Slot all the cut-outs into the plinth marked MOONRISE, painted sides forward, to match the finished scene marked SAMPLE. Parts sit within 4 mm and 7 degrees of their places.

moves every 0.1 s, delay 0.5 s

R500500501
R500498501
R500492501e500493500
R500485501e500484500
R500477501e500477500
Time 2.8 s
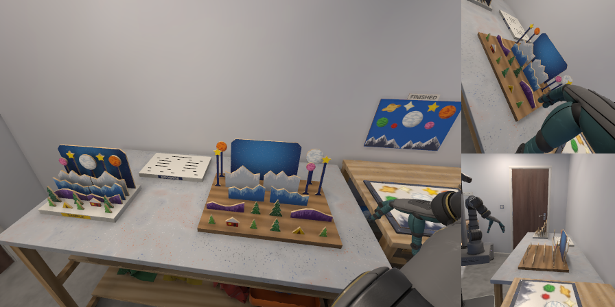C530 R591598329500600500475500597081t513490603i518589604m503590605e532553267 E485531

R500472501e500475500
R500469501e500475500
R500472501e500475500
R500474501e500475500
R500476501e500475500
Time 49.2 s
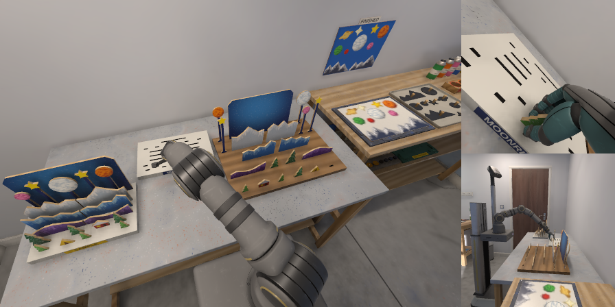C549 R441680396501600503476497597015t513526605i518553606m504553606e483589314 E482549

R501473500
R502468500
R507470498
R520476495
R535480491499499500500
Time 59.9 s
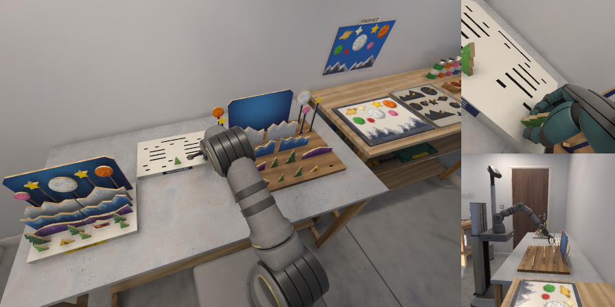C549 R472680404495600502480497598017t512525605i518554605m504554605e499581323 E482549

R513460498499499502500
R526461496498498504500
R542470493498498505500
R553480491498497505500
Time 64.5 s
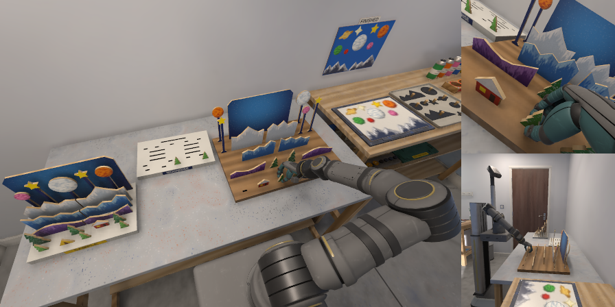C549 R553681374475597492470500595011t512528605i518552605m504551605e584587293 E482549

Rt501510496i499497498m500497498
hold
Rt501509497i499495498
Rm500496499
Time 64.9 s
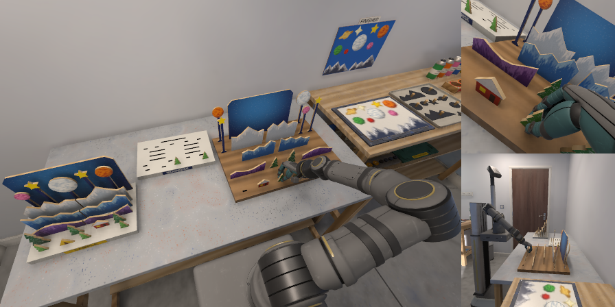C549 R553680374475597492470500595003t512531606i518547606m504547606e584587293 E482549

hold
hold
R500498500
R500491500
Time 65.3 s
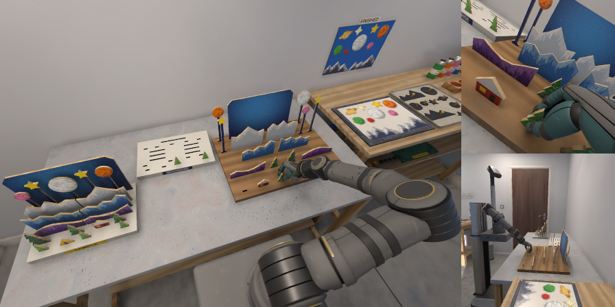C549 R553681374475597492470500595002t512533605i517548605m503547605e584587293 E482549

R498484500
R491481502
R480482503
R465480506
R453477509
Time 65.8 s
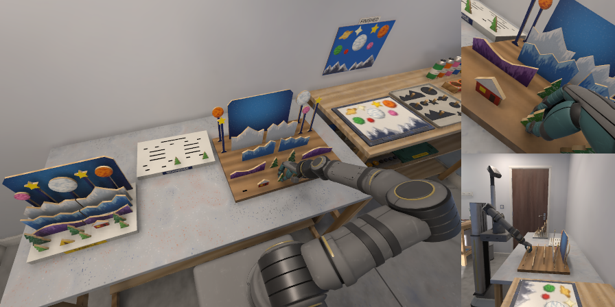C549 R553680374475597492470500595002t512533605i517547605m503547606e584587293 E482549

R445477511500501500500
R441479511
R439482511
R439485512
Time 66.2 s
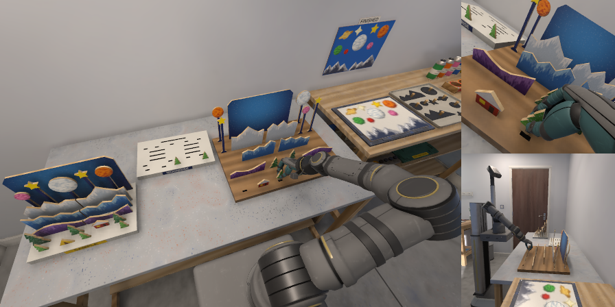C549 R549674374475597492470500595002t512533605i517547605m503547606e582582293 E482549

R438489513500501500500t500508498
R438494514
R437498513501502500500
R437500513
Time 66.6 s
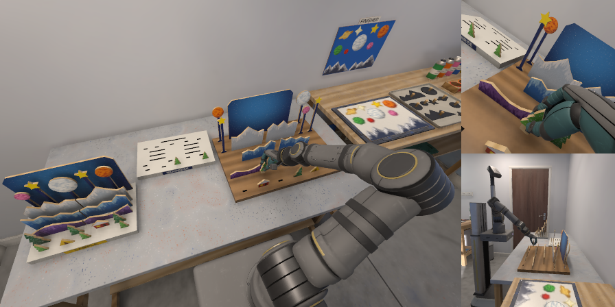C549 R531666378475597493471500596002t512533605i517547605m503547606e571572300 E482549

R437501512
R437499511500501500500
R437497508
R436495506500501500500
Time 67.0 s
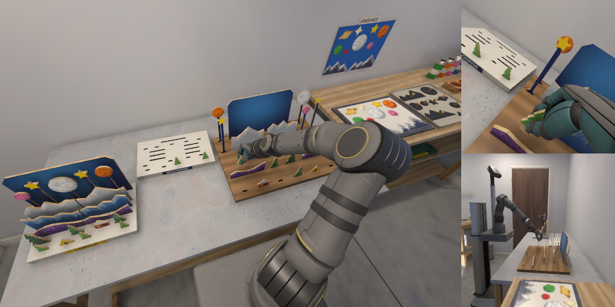C549 R508662383475597493471500596002t512532605i517547605m503547606e554565309 E482549

R436495504
R435496503
R435499501501501500500
R435503500
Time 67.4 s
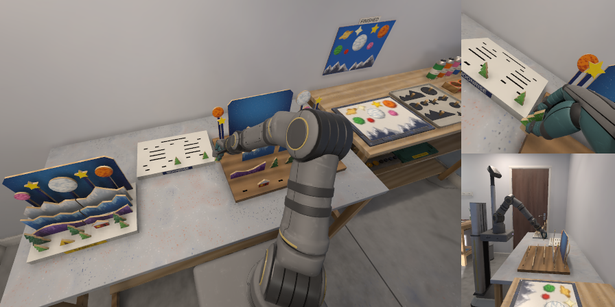C549 R484662387475597493473500596002t512532605i517547605m503547606e534564316 E482549

R436507498
R437511497
R438515496
R439517496
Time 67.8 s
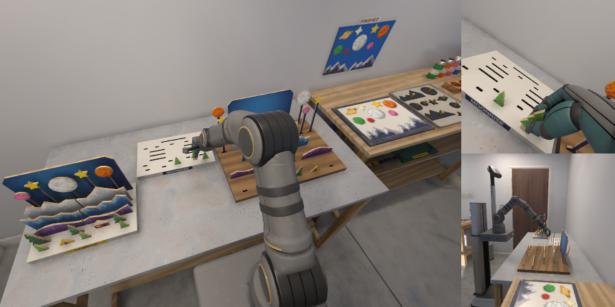C549 R461661390475597493474500597002t512532605i517547605m503547606e513566316 E482549

R444519496
R451519496t499509497i500496499m501496498
R466518497
R481515498500500501500
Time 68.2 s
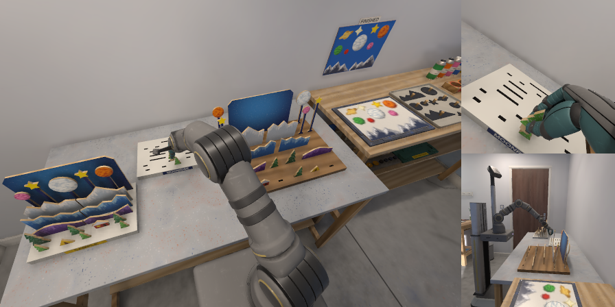C549 R437663390475597494475500597002t512533605i517547605m503547606e493574313 E482549

R493509499
hold
hold
R501499501
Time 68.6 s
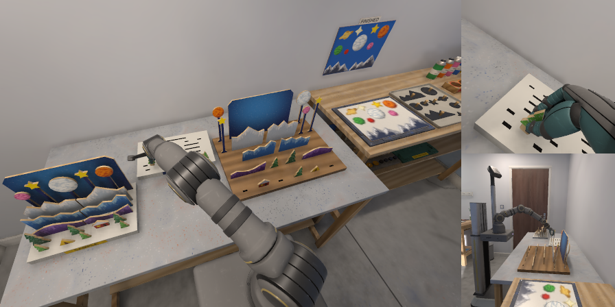C549 R416670388475597494475500597002t512533605i517548605m503547606e480590311 E482549

hold
hold
hold
hold
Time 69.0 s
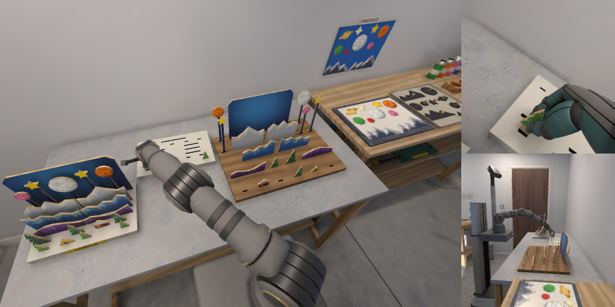C549 R410674388475597494475500597002t512533605i517548605m504547606e477597311 E482549

R502499500
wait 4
R501501499503498499500
R501503498506496499500
R501505498505496499500
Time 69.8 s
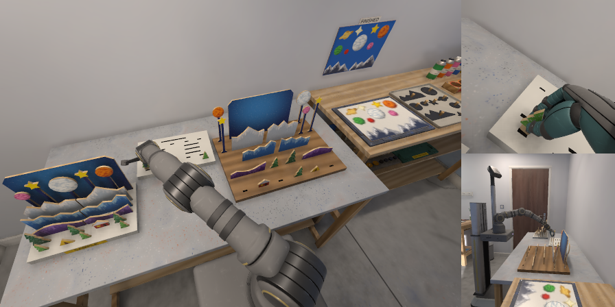C549 R410674388475597494475499597002t512533605i517548605m504547606e477597311 E482549

R501506499
R501507500
R501506501
R501506500t501508498
R501506500
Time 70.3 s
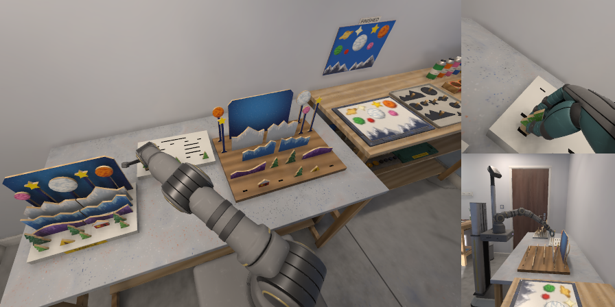C549 R410675388476597498472495596002t512533605i517548605m504547606e477596310 E482549

R501506500
R501505500
hold
hold
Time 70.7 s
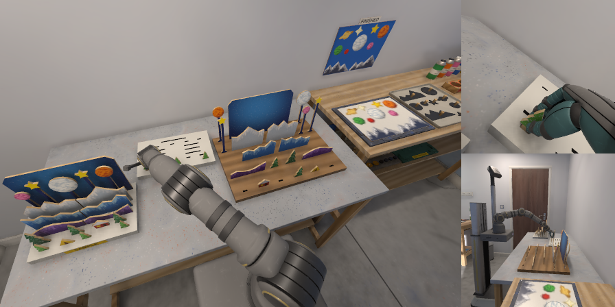C549 R411677387476597498471495596002t512533605i517548605m504547606e477598310 E482549

Rt500506498i500497499m500497499
Rt500502499i500499499m500499499
Rt500499500i500501500m500501500
Rt500499500i500501500m500501500
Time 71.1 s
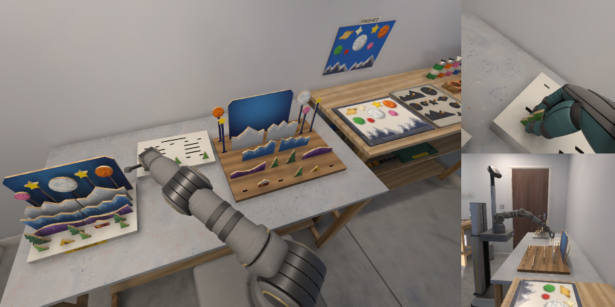C549 R411680387476597498471495596002t512533605i517548605m504547606e476599311 E482549

Rt500498500i500502500m500502500
R501499501t500497500i500503500m500503500
Rt500493500i500505500m500505500
Ri500505500m500505500
Rt500496499i500502500
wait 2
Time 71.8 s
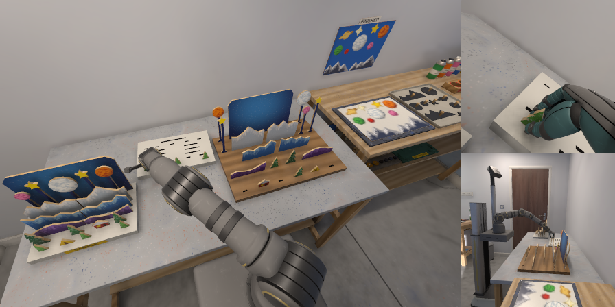C549 R411680387476597498471495596006t512531605i518550605m504549606e476599311 E482549

hold
R501497500
R501488500
R501477500
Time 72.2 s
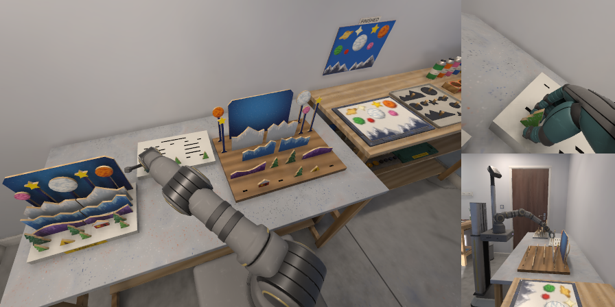C549 R411680388476597498471495596017t512525605i518554605m504554606e476599311 E482549

R501470500
R504469500
R515476502
R529484503501500499500
R545489505
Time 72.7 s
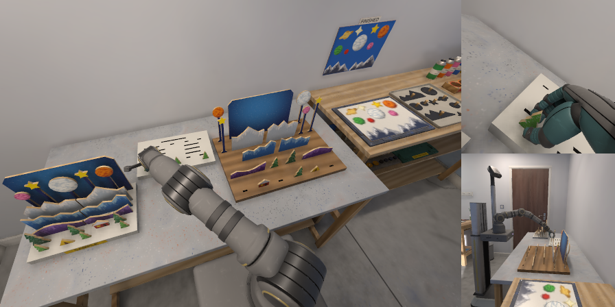C549 R411677387476597498471495596017t512524604i518554605m504554606e477598310 E482549

R555490506500500498500
R561490506
R562490505500500498500
R563491504500500498500
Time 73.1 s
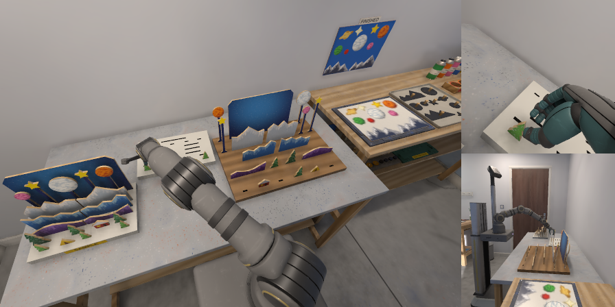C549 R414667388476597498471494596017t512524604i518554605m504554606e479590309 E482549

R563492504500500497500
R563493504499500497500
R562494503499500497500
R562495502500500497500
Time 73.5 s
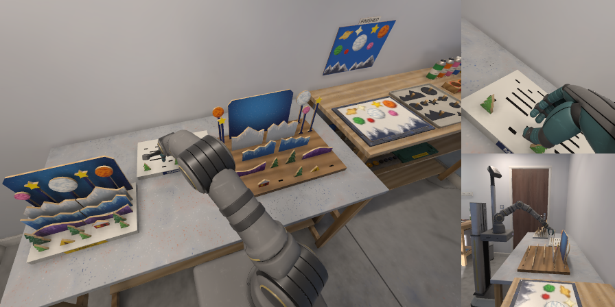C549 R434664390478598499471494596017t512524604i518554605m504554606e488577311 E482549

R563497501500499497500
R563498499500499497500
R563499498500500497500
R563499497500500496500
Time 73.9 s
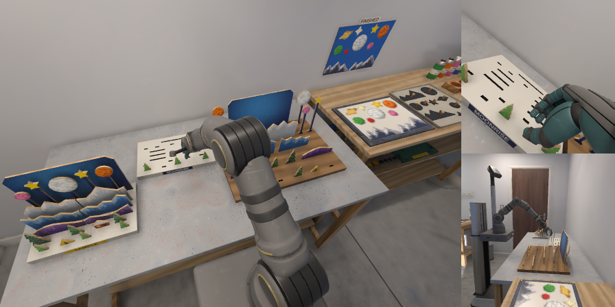C549 R457661391481598499471495596017t512524604i518554605m504554606e504568314 E482549

R563499496500500496500
R563499495500500496500
R563498495500501496500
R563495494500501495500
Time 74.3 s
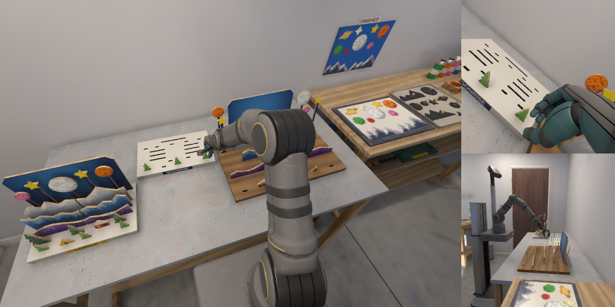C549 R480660391485599500470496595017t512524604i518554605m504554606e521563315 E482549

R562493494500500495500
R562492495500500496500
R562492495500500496500
R563494496500500497500
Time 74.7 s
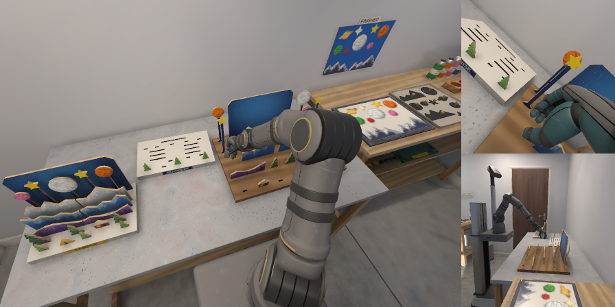C549 R504660389490599500470497595017t512524604i518554605m504554606e537561312 E482549

R563497497500500497500
R563501499
R563505500
R562510501500500499500
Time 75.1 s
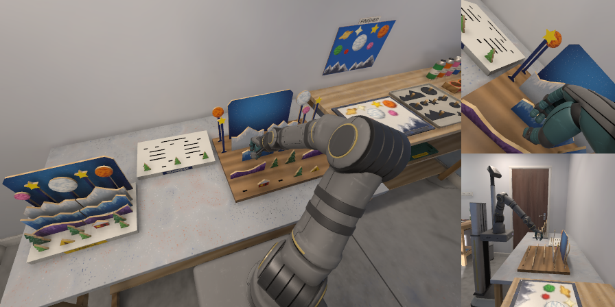C549 R527657386496600501470498595017t512524604i518554605m504554606e551560305 E482549

R561514501e533530491
R560518502e531533493
R559520502e528536495
R555521502
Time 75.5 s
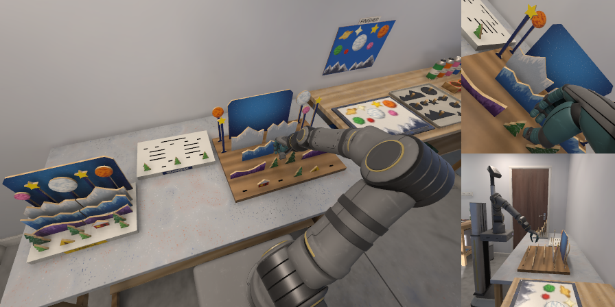C549 R550656385499600501469499595017t512524604i518554605m504554606e564564297 E482549

R549521502
R535519502
R520515502
R508509501
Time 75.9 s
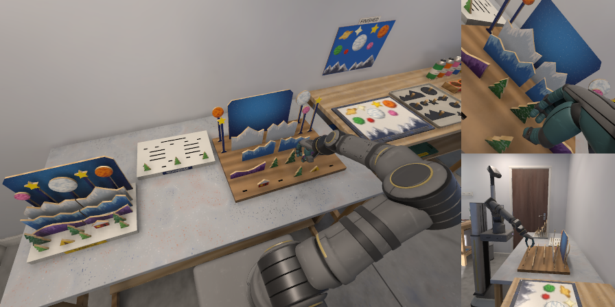C549 R573662385499600501469499595017t512524604i518554605m504554606e577575294 E482549

hold
hold
hold
hold
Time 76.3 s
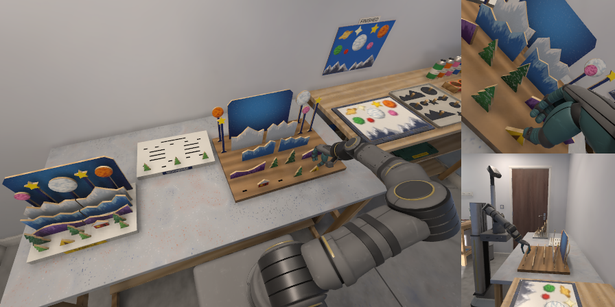C549 R590669386499600501469499595017t512524604i518554605m504554606e584588293 E482549

hold
R498500501
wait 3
R499509500
R498518500
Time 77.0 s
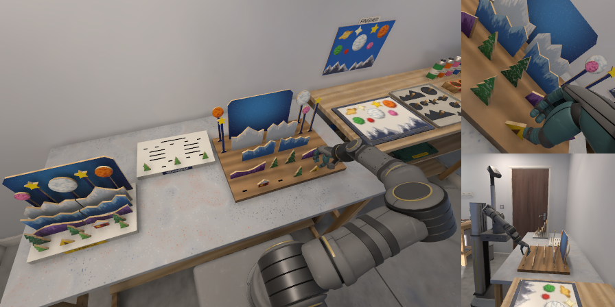C549 R591671386500600501469499595017t512524604i518554605m504554606e585590294 E482549

R498525500
R499523501
R500516501
hold
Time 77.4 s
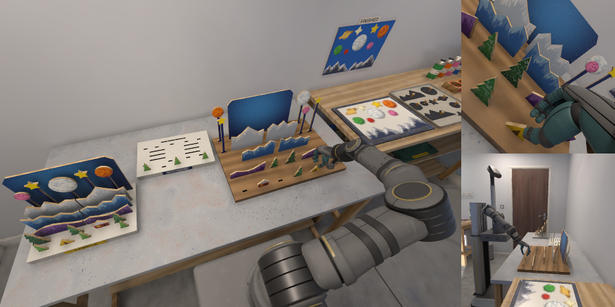C549 R591671386500600501469499595017t512524604i518554605m504554606e585590294 E482549

hold
R499499500t500503500i500497500m499496499
Rt500505500i500495500m499494499
Ri500495500
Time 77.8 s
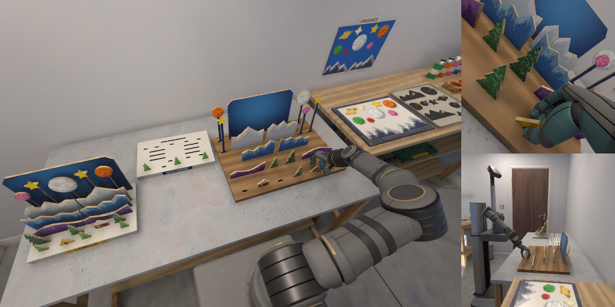C549 R591680386500600501469499595017t512524604i518554605m504554606e586594295 E482549

Rt500504500i500494500m500495500
Rt500504500i500494500m500495500
Rt500504500i500494500m500495500
Rt500501500
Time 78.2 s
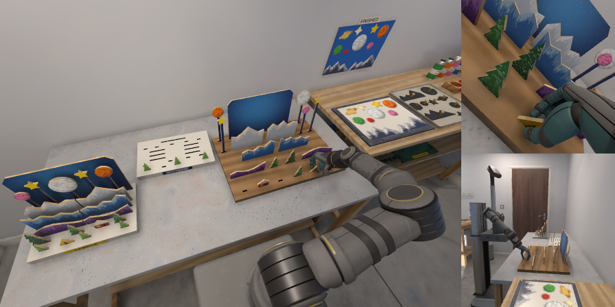C549 R590681386500600501469499595014t512526604i518552605m503552605e586595296 E482549

Rt501505498i500496498m501500499
R500500500499500500500t501508497i499495497m501499498
Ri500497498m500499499
Rt501509498i500495498m500497499
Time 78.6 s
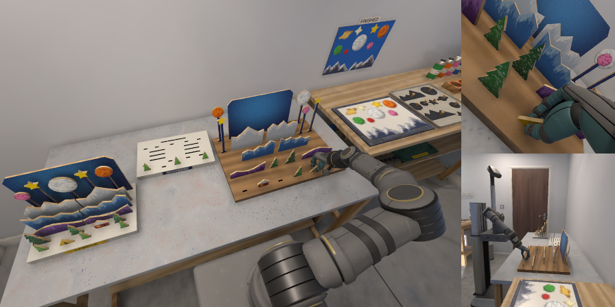C549 R590681386500600501469499595004t513530605i518546606m503546605e586595296 E482549

Rt501508498i500494498
R500498500
R500491500
R498482501
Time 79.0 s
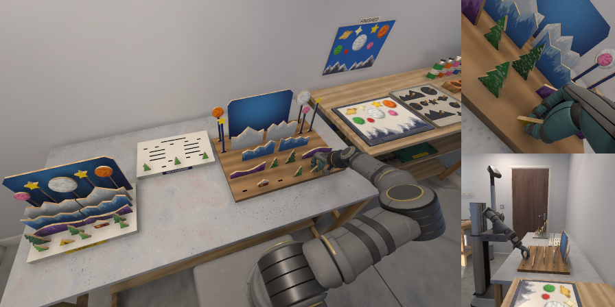C549 R590681386500600500469500595003t513530604i518545606m504546605e586595296 E482549

R489472501
R478466502
R464464503
R453466505
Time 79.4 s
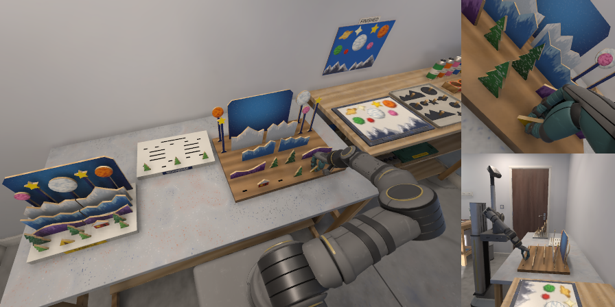C549 R591680386500600500469500595002t513531604i518545606m503546605e586595296 E482549

R445470506500501500500
R442474506
R440478507
R439481508
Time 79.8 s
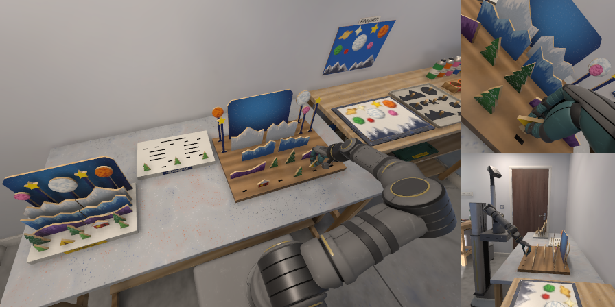C549 R586670386500600500470500595002t513531605i518545606m503546605e584588295 E482549

R438484509
R438486510500501501500
R438490511
R438494512500501500500
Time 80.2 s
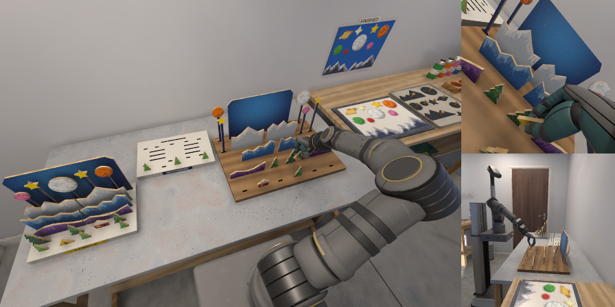C549 R566659389500600500470500596002t513531605i518545606m503546605e575574296 E482549

R437497511500501500500
R436499509500501500500
R436500506500501500500
R436501503500501500500
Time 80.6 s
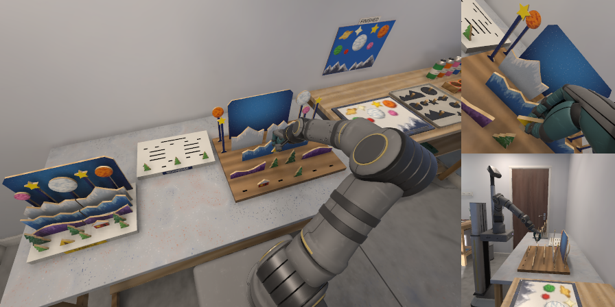C549 R543653392500600500471500596002t513531605i518545606m503546605e561564302 E482549

R436501500
R435501498
R435501495500501500500
R435501494
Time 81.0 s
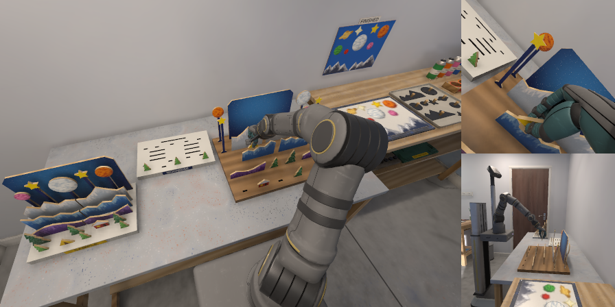C549 R519652396500600500473500596002t513531605i518545606m503546605e545560308 E482549

R436501493e458506497
R436502492e460509497
R436504492e461512497
R436505493e461516498
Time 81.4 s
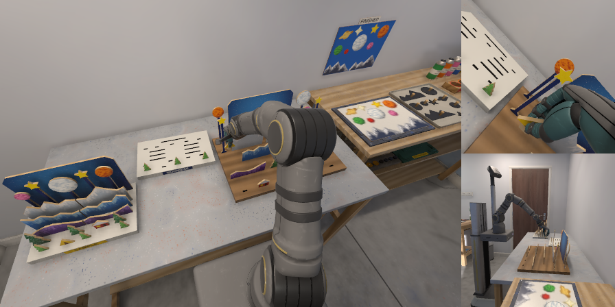C549 R495653396499600500474500596002t513531605i518545606m503546605e527560311 E482549

R437508494e463520499
R438511495e464525501
R439515497e465530503
R441519498e467536505
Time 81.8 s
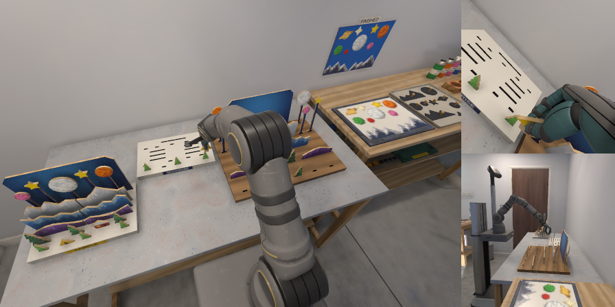C549 R472653394499600500475500597002t513531604i518545606m503546605e511562311 E482549

R446527500e469542507
R454534501e473547508
R470535501e479541507
R485531500e488529504
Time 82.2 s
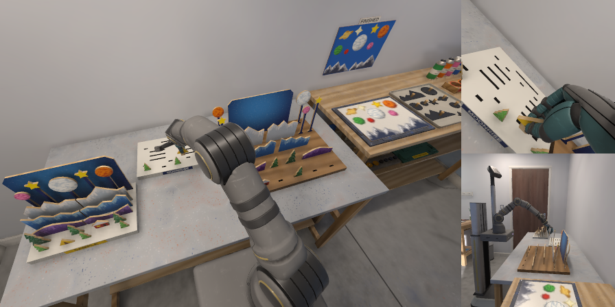C549 R448657392500600500475500597002t513531605i518545606m503546605e497569311 E482549

R496519501e494516502
Re498506501
hold
R501499500
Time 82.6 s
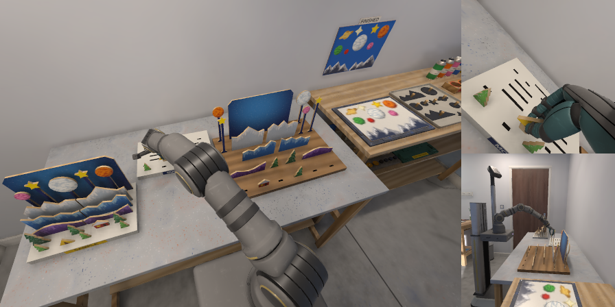C549 R428667392500600500475500597002t513531605i518545606m503546605e485584313 E482549

R501500500500501500500
hold
hold
hold
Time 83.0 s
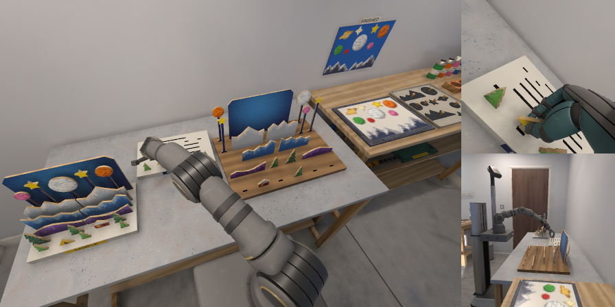C549 R426674392500600500474500597002t513531605i518545606m503546605e482592314 E482549

R501501500501500499500
R501503501502500497500
R501505501
R501506501
R501506500
